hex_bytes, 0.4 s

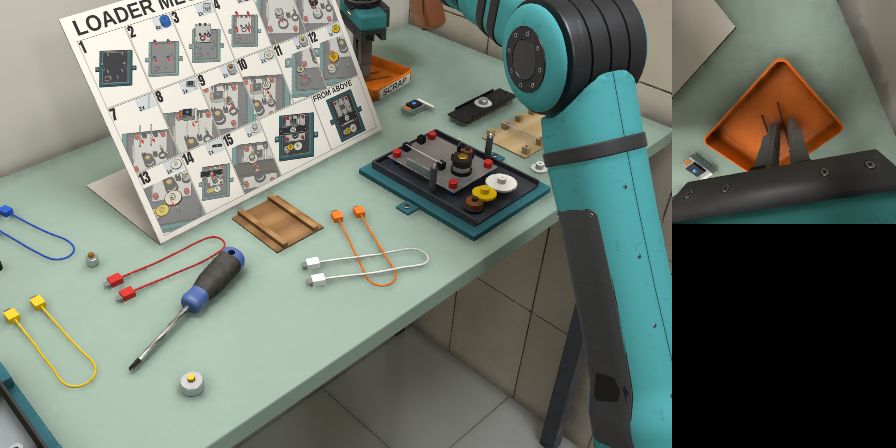R 45 592 1244, 1 100 0, -32 0 95, 13. Base. Camera 1460, 0 61 80, 100 0 0

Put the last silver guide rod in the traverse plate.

74C7266678077FD5E2E28800800800
